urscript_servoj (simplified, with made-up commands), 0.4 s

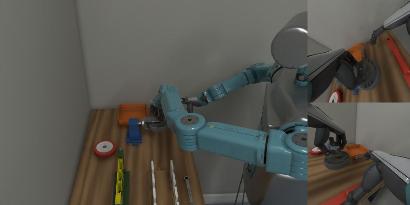R joints 32 63 -52 129 12 -58 112, 470 -220 960, 32 50 -80, 87 -48 5, 96, tips 15 -36 107, 21 130 107, 4 130 108. L joints 86 -7 -91 58 65 -52 29, 551 -147 988, 0 0 -100, -73 69 0, 2, tips 18 -34 106, 19 -58 107, 6 -44 64. Torso joints 358. Base. Camera 246 848 1745, 26 -80 -54, -95 -31 0
right: servoj([0.5534, 1.0930, -0.9100, 2.2474, 0.2170, -1.0140, 1.9464])
right: rq_move(0)
right: set_thumb([0.015, -0.036, 0.107])
right: set_index([0.021, 0.130, 0.107])
right: set_middle([0.004, 0.130, 0.108])
left: servoj([1.5014, -0.1186, -1.5910, 1.0197, 1.1359, -0.8993, 0.5053])
left: rq_move(250)
left: set_thumb([0.018, -0.034, 0.106])
left: set_index([0.019, -0.058, 0.107])
left: set_middle([0.006, -0.044, 0.064])
set_torso([0.358])
set_base([0.000, 0.000, 0.0000])

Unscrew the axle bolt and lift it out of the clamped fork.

right: set_thumb([0.014, -0.037, 0.107])
left: servoj([1.5081, -0.1169, -1.5860, 1.0249, 1.1387, -0.9071, 0.5064])
left: rq_move(255)
left: set_thumb([0.018, -0.037, 0.105])
left: set_index([0.019, -0.056, 0.107])
left: set_middle([0.006, -0.045, 0.063])
set_base([0.000, 0.000, -0.0002])
